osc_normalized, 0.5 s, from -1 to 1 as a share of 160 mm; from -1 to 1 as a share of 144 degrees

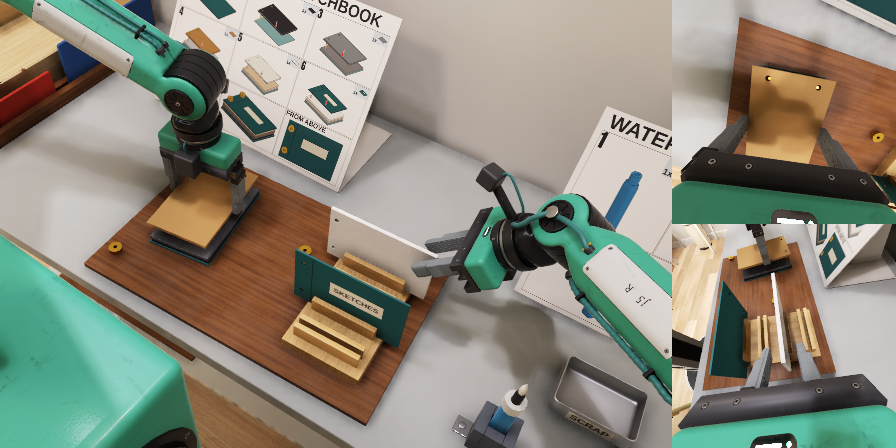R 561 -172 116, -6 71 -70, 100 8 -1, 36. L 504 183 60, 1 1 -100, 18 -98 -1, 100. Base. Camera 44 -311 771, 57 32 -76, 56 -83 7

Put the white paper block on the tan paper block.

[-0.004, 0.034, -0.040, 0.000, 0.000, 0.000, 0.34, 0.001, 0.000, -0.041, 0.000, 0.000, 0.000, -0.64, 0.000, 0.000, 0.000]
